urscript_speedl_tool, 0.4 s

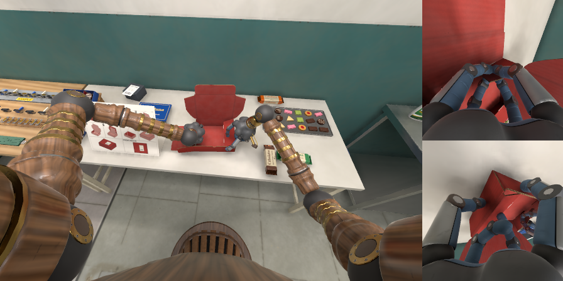R 128 763 559, -38 90 22, -85 -44 30, 40, tips 0 -35 179, 88 1 180, 4 25 184, 26 0 114. L -97 796 623, 2 72 69, -69 -49 54, 3, tips 0 10 178, 10 0 177, -2 -13 178, -12 -1 178. Base. Head 5 55. Camera 1683, 0 82 57, 100 0 0

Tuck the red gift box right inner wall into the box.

speedl(in_tool([0.010, -0.014, 0.063, 1.17, 0.06, 0.17]), a=5) # right
rq_move(207) # right
set_thumb([0.000, 0.000, 0.000]) # right
set_index([0.019, -0.010, -0.007]) # right
set_middle([-0.002, -0.009, -0.004]) # right
set_ring([0.000, 0.000, 0.000]) # right
speedl(in_tool([0.001, 0.001, 0.000, 0.00, 0.00, 0.00]), a=5) # left
rq_move(255) # left
set_thumb([0.000, 0.000, 0.000]) # left
set_index([0.000, 0.000, 0.000]) # left
set_middle([0.000, -0.002, 0.002]) # left
set_ring([0.000, 0.000, 0.000]) # left
set_base([0.000, 0.000, 0.000])
set_head([0.00, 0.00])
